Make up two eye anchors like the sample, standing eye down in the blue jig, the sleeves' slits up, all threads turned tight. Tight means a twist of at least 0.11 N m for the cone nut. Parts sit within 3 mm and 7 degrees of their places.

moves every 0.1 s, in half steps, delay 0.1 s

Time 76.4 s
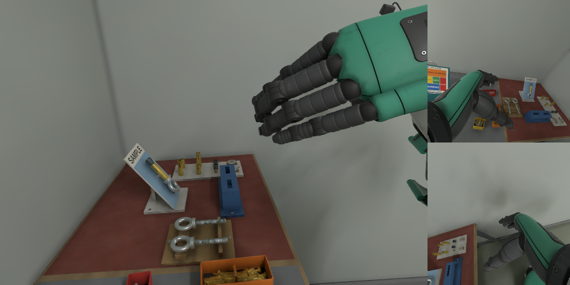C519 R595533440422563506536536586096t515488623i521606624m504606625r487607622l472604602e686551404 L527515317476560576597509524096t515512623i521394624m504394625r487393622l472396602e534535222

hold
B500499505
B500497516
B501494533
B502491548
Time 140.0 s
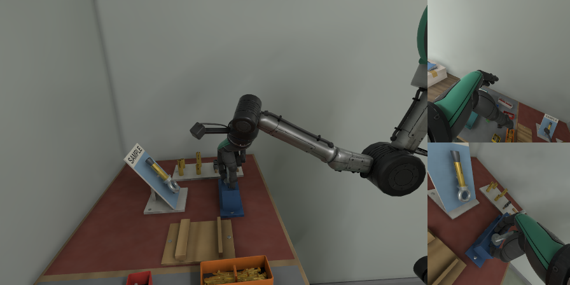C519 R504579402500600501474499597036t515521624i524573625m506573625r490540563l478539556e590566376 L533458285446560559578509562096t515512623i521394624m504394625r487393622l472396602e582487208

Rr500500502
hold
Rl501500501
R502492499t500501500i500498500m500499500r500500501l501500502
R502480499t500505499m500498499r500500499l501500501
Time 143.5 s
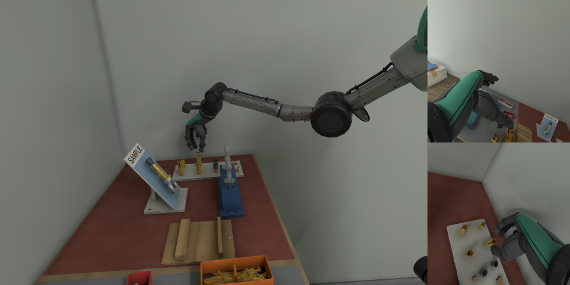C519 R479579466500600501434499575028t515525624i524568625m506568625r490540566l479539559e573544413 L533458285446560559578509562096t515512623i521394624m504394625r487393622l472396602e582487208

R501538498498500501500
R501542498
R502540499
R500532500
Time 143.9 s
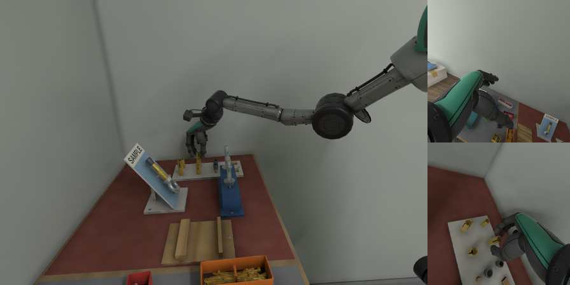C519 R479587465500600500434500575028t515525624i524568625m506568625r490540566l479539559e574545412 L533458285446560559578509562096t515512623i521394624m504394625r487393622l472396602e582487208

R500520500
R500512500
R500504500
hold
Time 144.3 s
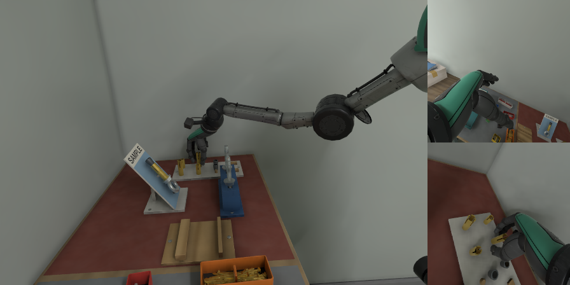C519 R479591465500600500434500575028t515525624i524568625m506568625r490540566l479539559e574545412 L533458285446560559578509562096t515512623i521394624m504394625r487393622l472396602e582487208

hold
hold
Rt500504500i500495500m500496500
hold
Rt500504500i500495500m500496500
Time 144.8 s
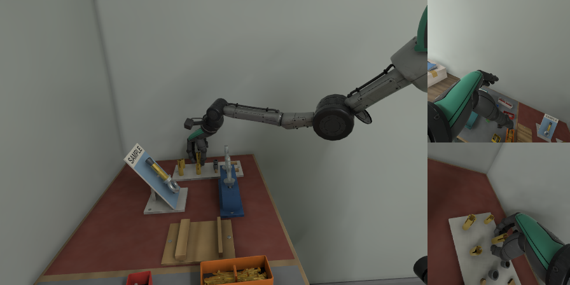C519 R479591465500600500434500575022t515528624i524565626m506565625r490540566l479539559e574545412 L533458285446560559578509562096t515512623i521394624m504394625r487393622l472396602e582487208

Rt500504500i500494500m500496500
Ri500495500m500496500
Rt500503500i500494500m500496500
Rt500504500i500494500m500496500
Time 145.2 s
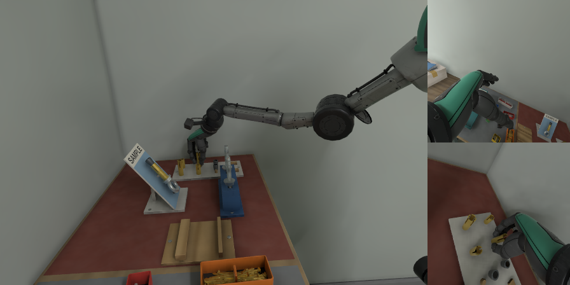C519 R479591465500600500434500575013t515532624i524558626m506561625r490540566l479539559e574545412 L533458285446560559578509562096t515512623i521394624m504394625r487393622l472396602e582487208

Ri500494500m500498500
Rt500502500i500494500m500501500
Rt500504499i499498499m500497499r500500499
Rt501509497i498497498m500494498r500500497l500500498
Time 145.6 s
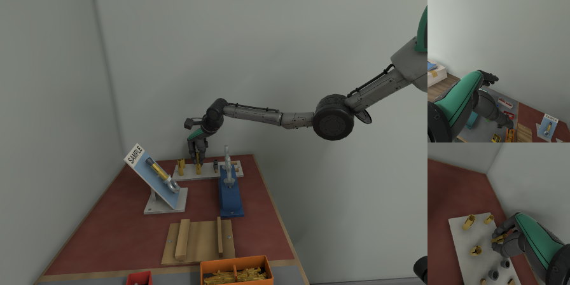C519 R479591465500600500434500575009t515533624i524553626m506561625r490540566l479539559e574545412 L533458285446560559578509562096t515512623i521394624m504394625r487393622l472396602e583487208

Rt501509497
Rt500510497i499496498m500493497r500500497l501500497
Rr500500497
Rr500500497l501501497
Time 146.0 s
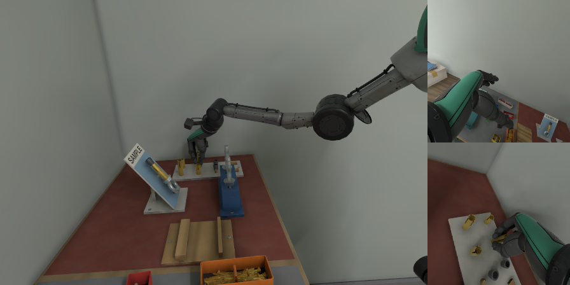C519 R479591465500600500434500575006t516535624i523553625m506560625r490540562l479539556e574545412 L533458285446560559578509562096t515512623i521394624m504394625r487393622l472396602e582487208

Rr500500497
hold
R500492500i500497499r500501497l500500498
R500478500
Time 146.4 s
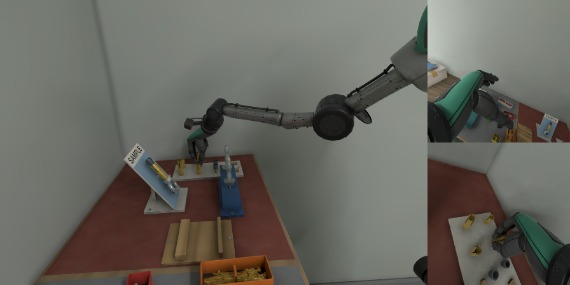C519 R479591465500600500434500575006t515535624i524552625m506560625r490540559l479540554e574545412 L533458285446560559578509562096t515512623i521394624m504394625r487393622l472396602e582487208

R503452497503500503500
R508426492506500509500m500492497r500501498l500501499
R514402482510500516500
R523390471515500527500t500510497l500501499
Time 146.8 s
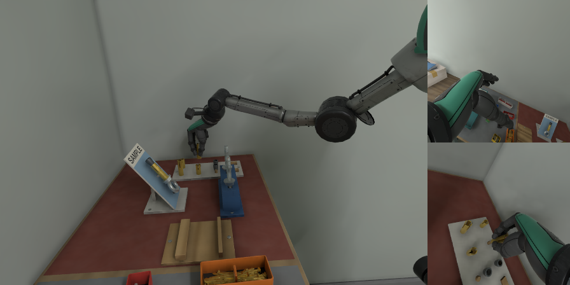C519 R480577464494600504434493575006t515535624i524552625m507560626r490541557l479541552e577548412 L533458285446560559578509562096t515512623i521394624m504394625r487393622l472396602e582487208

R533388458521500534500t501512496i499497499m499491496r499501499l500501499
R540398446521500534500t501513496m499490496
R546420432515500527500r499502499
R555450419506500515500e556538477
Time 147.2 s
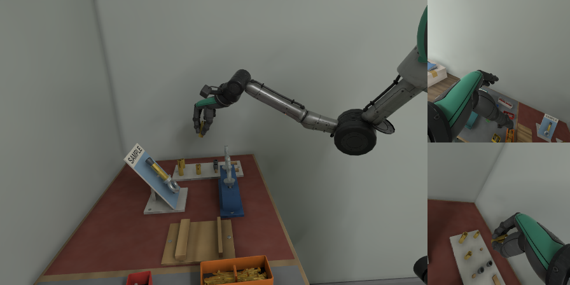C519 R487557453472594517438468572005t516535624i524552625m506559626r490542556l478542551e590558409 L533458285446560559578509562096t515512623i521394624m504394625r487393622l472396602e582487208

R559476410498500499500r500501500
R555492411489500482500
R547500419482500472500
R538504432478500462500
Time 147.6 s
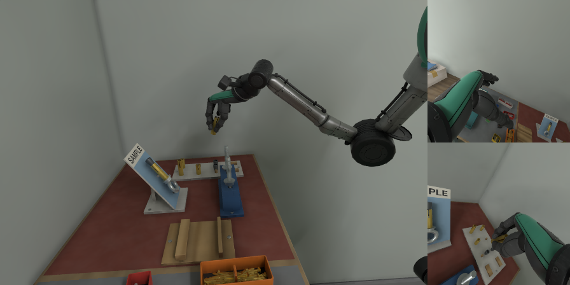C519 R499554436479597512437477574005t516535624i524552625m506559626r490543556l478542551e595562405 L534458285446560559578509562096t515512623i521394624m504394625r487393622l472396602e582487208

R528504447480498462500
R518502464484498469500
R511502480489500482500
R506500492
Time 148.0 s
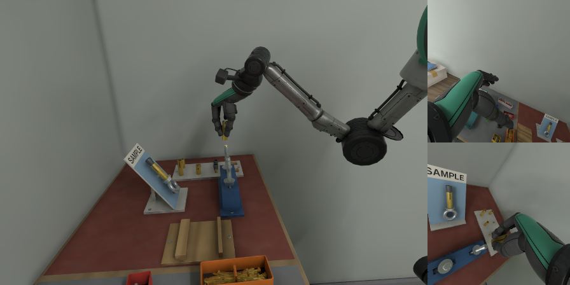C519 R504555428498600502434498575005t516536624i524552625m506559626r490543556l478542551e588560404 L533458285446560559578509562096t515512623i521394624m504394625r487393622l472396602e582487208

R501500498499500496500t499508498i499499500m499492496
hold
hold
Rt499509497
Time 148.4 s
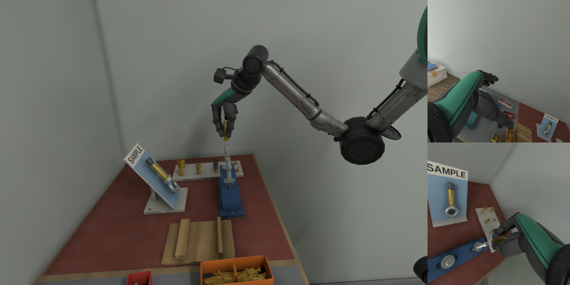C519 R504555427500600501434499575006t516535624i523553625m505559625r490543556l478542551e587559404 L533458285446560559578509562096t515512623i521394624m504394625r487393622l472396602e582487208

hold
hold
R501498498
R501500496
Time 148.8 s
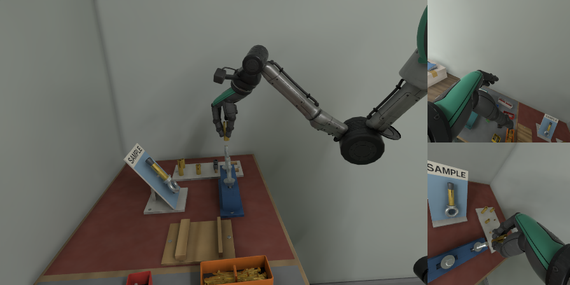C519 R504555427500600501434499575006t516535624i523553625m505559625r490543556l478542551e587559404 L533458285446560559578509562096t515512623i521394624m504394625r487393622l472396602e582487208

R498502492
R497504490
R497504490498500499500
R497504490
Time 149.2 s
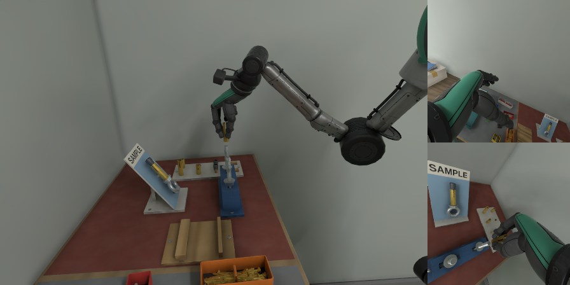C519 R504556426500600501434500575006t516535624i523553625m505559625r490543556l478542551e587560403 L533458285446560559578509562096t515512623i521394624m504394625r487393622l472396602e582487208

R497504490
R497504490
R500506494t498509497
R501506496
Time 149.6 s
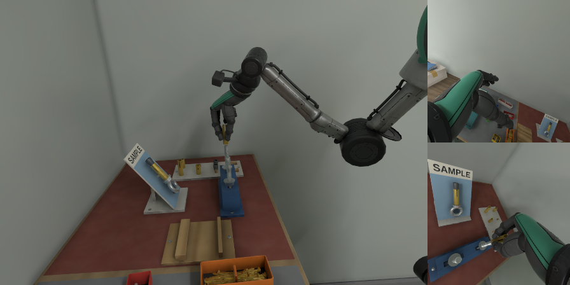C519 R503557424501600500434500575006t516535624i523553625m505559625r490543556l478542551e587560402 L533458285446560559578509562096t515512623i521394624m504394625r487393622l472396602e582487208

R499506498
R500504500
R500506500
R500504500
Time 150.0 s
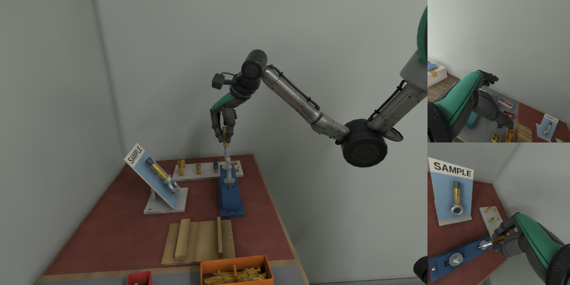C519 R503558424501600500434500575006t515535624i523553625m505559625r490543556l478542551e588560402 L533458285446560559578509562096t515512623i521394624m504394625r487393622l472396602e582487208

R500504500
R500504500
R500504500
hold
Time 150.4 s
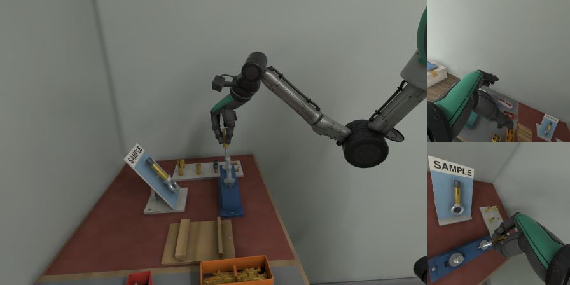C519 R503559424501600500434500575006t515535624i523553625m505559625r490543556l478542551e588561402 L533458285446560559578509562096t515512623i521394624m504394625r487393622l472396602e582487208

hold
hold
R502504499
R502512499
R500522500
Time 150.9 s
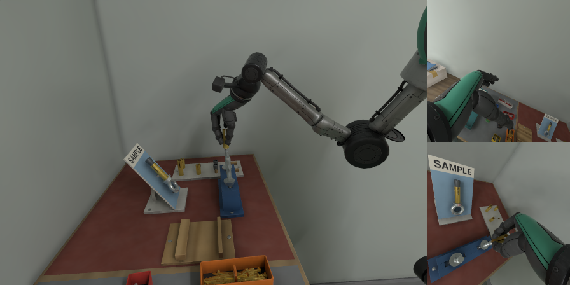C519 R503560424501600500434500575006t515535624i523553625m505559625r490543556l478542551e589561401 L533458285446560559578509562096t515512623i521394624m504394625r487393622l472396602e582487208

R500530500
R500534500
R500536500
R502536499
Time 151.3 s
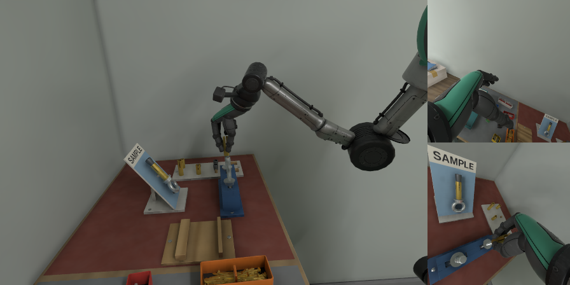C519 R503567424501600500434501575006t515535624i523553625m505559625r490543556l478542551e592563400 L533458285446560559578509562096t515512623i521394624m504394625r487393622l472396602e582487208

R502534499
R500528500
R500522500
R500512500
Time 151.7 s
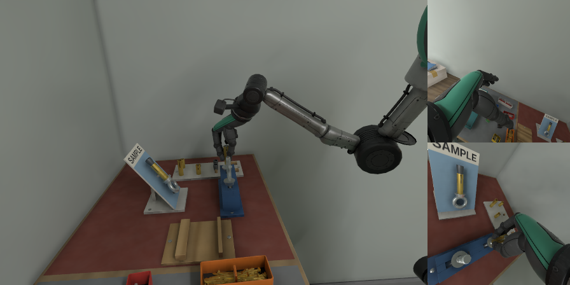C519 R503573424501600500434500575006t515535624i523553625m505559625r490543556l478542551e595564399 L533458285446560559578509562096t515512623i521394624m504394625r487393622l472396602e582487208

R500508500
hold
hold
hold
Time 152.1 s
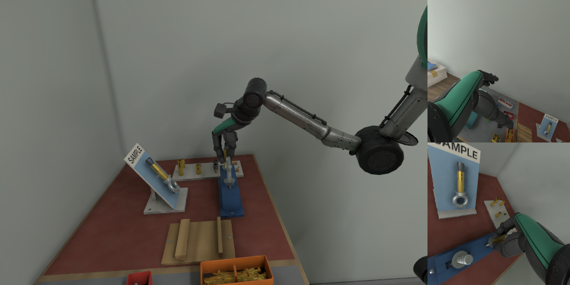C519 R503574424501600500434500575006t515535624i523553625m505559625r490543556l478542551e595564399 L533458285446560559578509562096t515512623i521394624m504394625r487393622l472396602e582487208

Rt498507498i500499500m500494498
Rt499502499i500499500m500498499
Rt500499500i500501500m500501500
Rt500499500i500502500
Rt500499500i500503500m500502500
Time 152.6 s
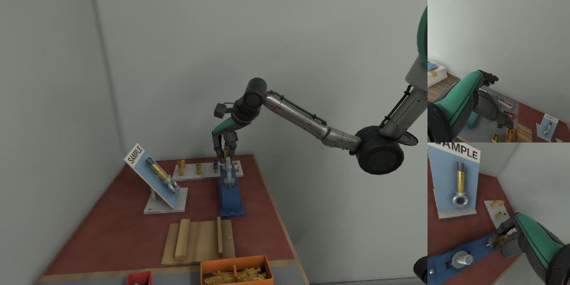C519 R503574424501600500434500575008t515533624i524553625m505561626r490543556l478542551e595564399 L533458285446560559578509562096t515512623i521394624m504394625r487393622l472396602e582487208

Rt500498500i500503500m500502500
Rt500495500i500507500m500505500r500499501l500499501
Rt500494500i500511500m500505500r500500503l500500503
Rt501497500m501503500r500499504l500499503
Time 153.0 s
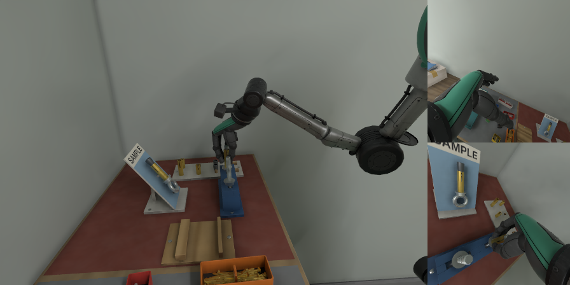C519 R503574424501600500434500575017t514530624i523559625m505564626r490543557l478541552e595564399 L533458285446560559578509562096t515512623i521394624m504394625r487393622l472396602e582487208

Rr500499503l501498506
Rr500498506
Rl500500503
Rr500499504l500500502
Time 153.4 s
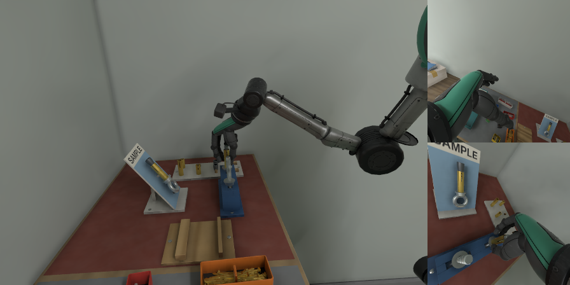C519 R503574424501600500434500575023t515528624i524566625m506566626r490541563l479539558e595564399 L533458285446560559578509562096t515512623i521394624m504394625r487393622l472396602e582487208

hold
Rr500500501
R500498500t500498500i500502500m500502500r500500501
R500486500
R501470502t500498500
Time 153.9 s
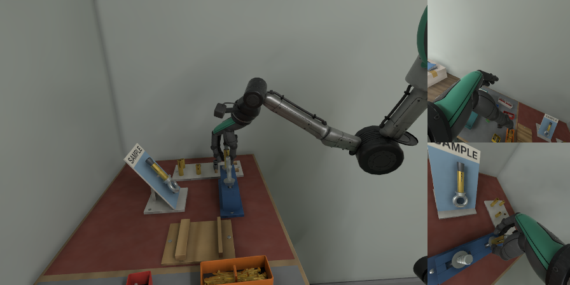C519 R503574424501600500434500575025t515527624i524567625m506567626r490540566l478539559e595564399 L533458285446560559578509562096t515512623i521394624m504394625r487393622l472396602e582487208

R501446502e475486517
R498426501e468480519
R493420506504500507500
R483430513508500516500
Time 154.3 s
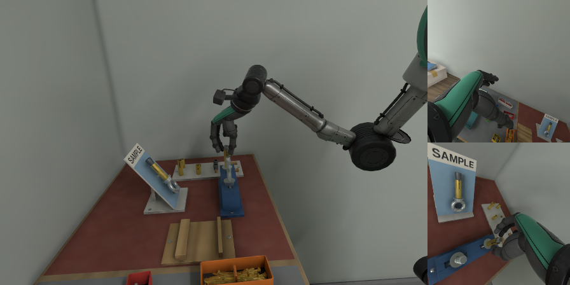C519 R503562424500600500434500575028t515526624i524568625m506568626r490540566l478539559e590561402 L533458285446560559578509562096t515512623i521394624m504394625r487393622l472396602e582487208

R465456526514500531500
R448480538519500542500
R435506550516500539500
R423524555512500530500
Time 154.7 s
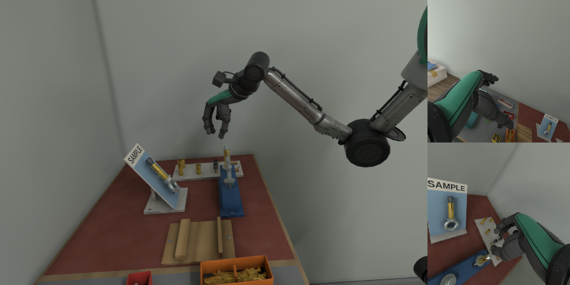C519 R494554430478597511436477574028t515525624i524568625m506568626r490540566l478539559e591561403 L533458285446560559578509562096t515512623i521394624m504394625r487393622l472396602e582487208

R416540559
R412552558500500500500
R416558557491500482500
R421560552485500467500
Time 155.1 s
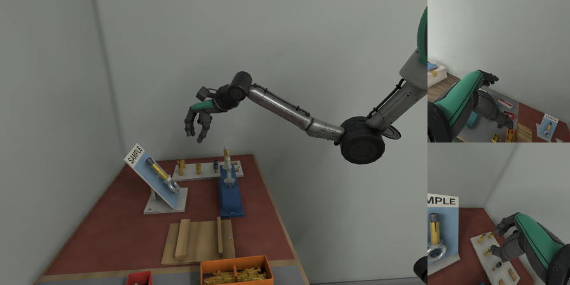C519 R477563442472595513438472573028t515525624i524568625m506568626r490540566l478539559e581555405 L533458285446560559578509562096t515512623i521394624m504394625r487393622l472396602e582487208

R433562542482500463500
R448560532483500465500
R472548518488500476500
R487532507
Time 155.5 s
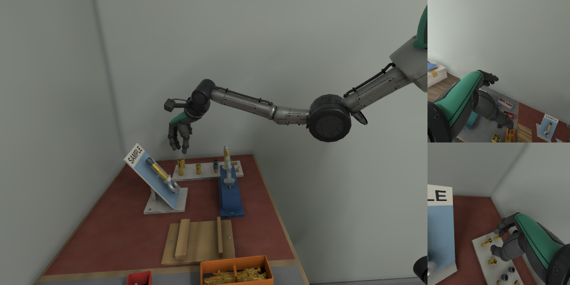C519 R465575450497600501434498575028t515525624i524568625m506568626r490540566l478539559e563538406 L533458285446560559578509562096t515512623i521394624m504394625r487393622l472396602e582487208

R499518502499500498500
hold
hold
hold
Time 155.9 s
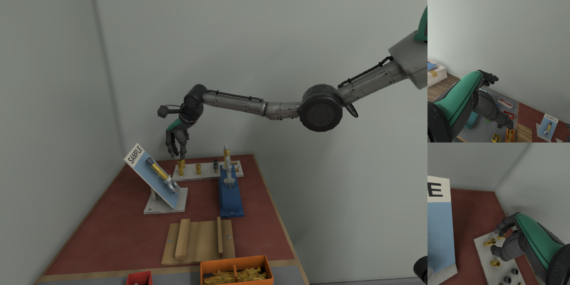C519 R465578450499600500434500575028t515525624i524568625m506568626r490540566l478539559e563537406 L533458285446560559578509562096t515512623i521394624m504394625r487393622l472396602e582487208

hold
R500504500
R500510500
R500520500
R501530502502498499500
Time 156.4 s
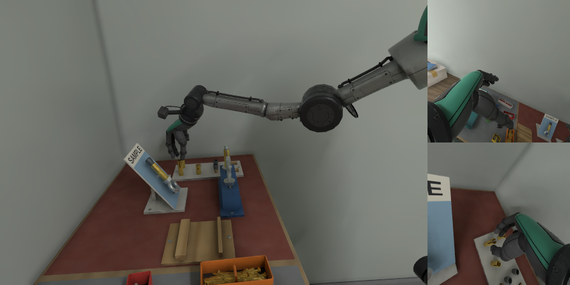C519 R465579450499600500434500575028t515525624i524568625m506568626r490540566l478539559e563537406 L533458285446560559578509562096t515512623i521394624m504394625r487393622l472396602e582487208

R501538502
R500542500
R500538500
R500532500
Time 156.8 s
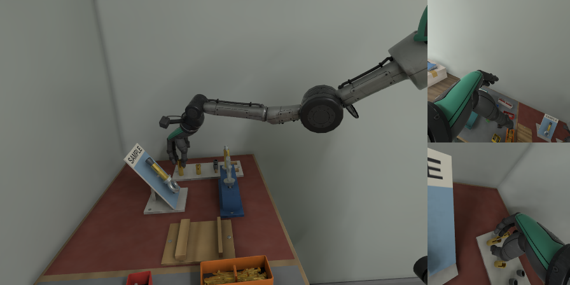C519 R465587451500600501433499574028t515525624i524568625m506568626r490540566l478539559e562538405 L533458285446560559578509562096t515512623i521394624m504394625r487393622l472396602e582487208

R500520500
R502512499
hold
hold
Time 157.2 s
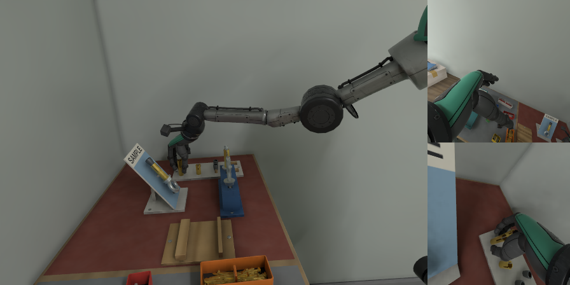C519 R465591451500600501433499575028t515525624i524568625m506568626r490540566l478539559e563538405 L533458285446560559578509562096t515512623i521394624m504394625r487393622l472396602e582487208

hold
hold
Rt500505500i500495500m500494500
hold
Rt500505500i500494500m500494499
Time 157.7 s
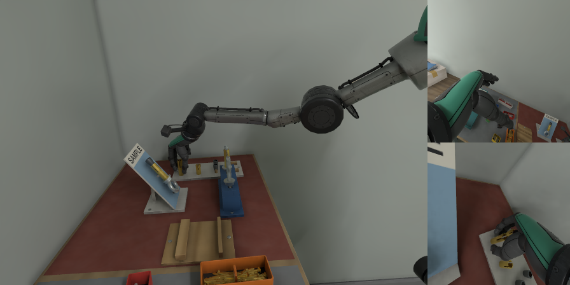C519 R465591451499600501433499575020t515529624i524564626m506564626r490540566l478539559e563538405 L533458285446560559578509562096t515512623i521394624m504394625r487393622l472396602e582487208

Rt500504500i500494500m500494499
Rt500503500i500494500m500494500
Rt500504500i500494500
Rt500499500i500494500m500501500
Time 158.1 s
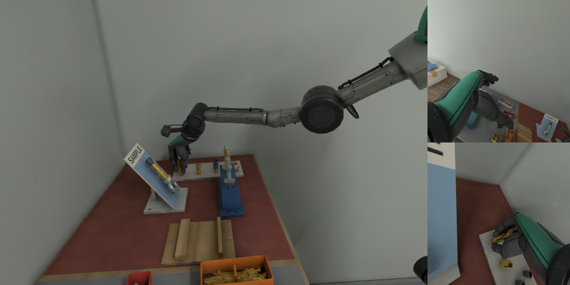C519 R465591451499600501433499575011t515532625i524558626m506558626r490540566l478539559e563538405 L533458285446560559578509562096t515512623i521394624m504394625r487393622l472396602e582487208

Rt500501500i500497500m500498500
Rt500507498i499497498m500496498r500500499
Rt501512497i499496498m499493498r500500497l501500497
Ri499496498
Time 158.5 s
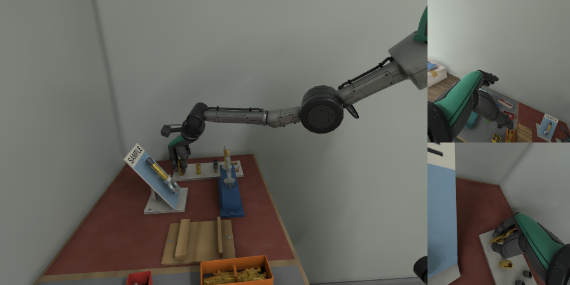C519 R465591451500600501433499575009t515533624i524556626m506557625r490540565l478539558e563538405 L533458285446560559578509562096t515512623i521394624m504394625r487393622l472396602e582487208

Rt501511497i499495498r500500497
Rr500500497l501501498
Rl501501498
Rr500500497l500500498
R500492500l500500498
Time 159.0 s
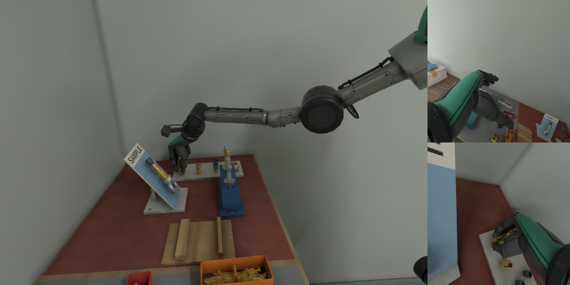C519 R465591451500600501433499575008t516534624i524556625m506557626r490540561l479540555e563538405 L533458285446560559578509562096t515512623i521394624m504394625r487393622l472396602e582487208

R500480500t500510497r500501497l500500498
R501456498501502502500
R507430494503502505500m500494497r500501498l500501498
R515408486507500513500
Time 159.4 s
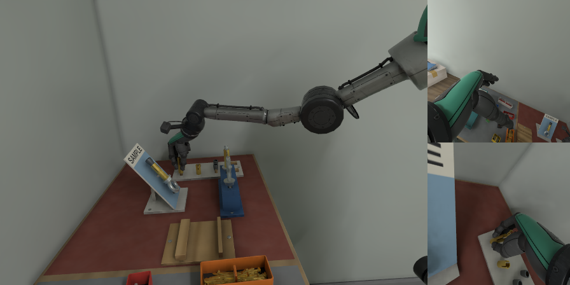C519 R465585450499600501434498575008t516534624i524556625m506557626r490541558l479540553e564540405 L533458285446560559578509562096t515512623i521394624m504394625r487393622l472396602e582487208

R526396474510500522500t500511497r500501499
R536392464514500529500t500513496i499494498m500493497l500501499
R543392458515500533500t500514495r499501499
R547402449514500531500m500492496r499501499
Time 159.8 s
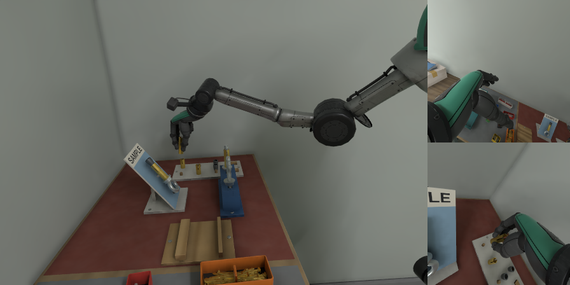C519 R470564445482598509436481574007t516534624i524556625m506557626r490542557l478542551e575551405 L533458285446560559578509562096t515512623i521394624m504394625r487393622l472396602e582487208

R553422441510500524500i498494498
R562448430504500515500t500513496i498493498e551538489
R572474419497500505500
R573492415494500493500
